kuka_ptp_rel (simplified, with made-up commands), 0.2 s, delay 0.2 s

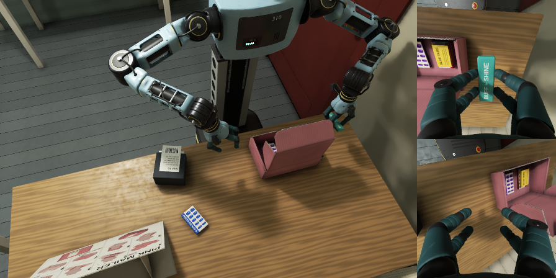R joints 41 77 -48 125 92 -69 -33, 405 -217 194, 11 41 -91, 24 87 42, 49, tips 19 -33 131, 19 33 131, -19 33 131, -19 -33 131. L joints 47 61 -55 124 66 -94 -34, 412 230 161, 10 0 -99, -2 100 0, 23, tips 19 19 131, 19 -20 131, -19 -20 131, -19 19 131. Torso joints 738. Base. Camera 892 -435 1140, -48 15 -87, 28 96 0

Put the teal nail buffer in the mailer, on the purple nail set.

R: PTP_REL {A1 -0.05, A2 0.17, A3 0.02, A4 0.13, A5 0.06, A6 0.11, A7 -0.01}
R: GRIP(49.9)
L: PTP_REL {A1 -0.22, A2 0.31, A3 0.10, A4 0.35, A5 -0.02, A6 0.45, A7 -0.06}
L: GRIP(7.7)
